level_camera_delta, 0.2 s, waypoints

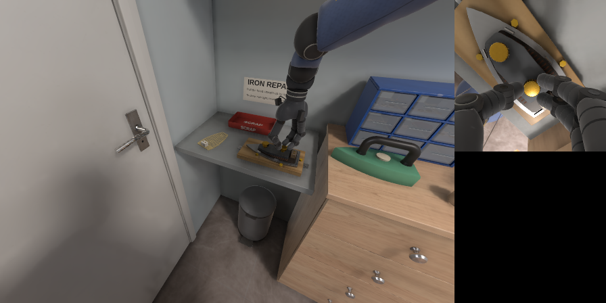R 214 365 511, 0 100 0, 94 0 35, 18, tips 0 -20 176, 15 19 178, -15 21 178. Base. Camera 1300, 0 62 79, 100 0 0

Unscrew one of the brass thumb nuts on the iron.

R498498501500550499508t500496500i500505500m500503499 B500500500
